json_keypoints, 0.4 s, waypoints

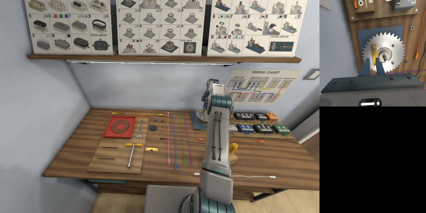R 731 -193 126, 0 0 -100, -100 1 0, 17. Base. Head 2 41. Camera 8 153 761, 75 3 -66, 4 -100 0
{"arm": {"points": [731.1, -192.1, 245.7, 749.1, -192.9, 125.7, 712.5, -192.5, 125.8]}, "base": [0.0, 0.0, 0.000], "head": [0.040, 0.719]}

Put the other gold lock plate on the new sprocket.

{"arm": {"points": [709.5, -143.7, 318.7, 727.3, -144.4, 198.7, 690.7, -144.0, 198.8]}, "base": [0.1, 0.0, -0.001]}
